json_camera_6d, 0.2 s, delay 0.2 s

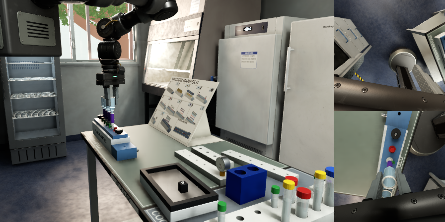R -224 -35 1067, 0 98 19, -61 16 -78, 28. L -722 -338 1221, 0 98 20, 96 6 -28, 110. Base. Camera 362, 0 -98 -20
{"right": {"position": [-0.224, -0.035, 1.067], "rotation": [0.796, 0.117, -0.594, -0.606, 0.156, -0.780], "gripper": 0.028}, "left": {"position": [-0.722, -0.338, 1.221], "rotation": [0.286, -0.188, 0.940, 0.958, 0.058, -0.280], "gripper": 0.110}, "base": [0.000, 0.000, 0.000]}

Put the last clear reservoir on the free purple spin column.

{"right": {"position": [-0.224, -0.023, 1.069], "rotation": [0.796, 0.117, -0.593, -0.605, 0.157, -0.781], "gripper": 0.026}, "left": {"position": [-0.721, -0.338, 1.221], "rotation": [0.285, -0.188, 0.940, 0.958, 0.058, -0.280], "gripper": 0.110}, "base": [0.000, 0.000, 0.000]}
